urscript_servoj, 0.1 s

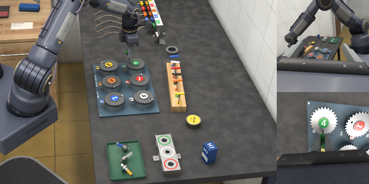R joints -22 54 -37 74 10 58 24, 580 -210 100, 0 0 -100, -52 -86 0, 9. L joints 13 21 7 103 58 90 40, 398 78 366, -19 -98 -7, -94 20 -28, 110. Torso joints 514. Camera -715 -1305 1271, 60 48 -63, 64 -76 3
servoj([-0.3777, 0.9365, -0.6381, 1.2880, 0.1731, 1.0130, 0.4179]) # right
rq_move(234) # right
servoj([0.2271, 0.3678, 0.1233, 1.7928, 1.0178, 1.5652, 0.7065]) # left
rq_move(0) # left
set_torso([0.514])

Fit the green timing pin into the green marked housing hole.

servoj([-0.3672, 0.9542, -0.6303, 1.2943, 0.1783, 0.9874, 0.4149]) # right
rq_move(255) # right
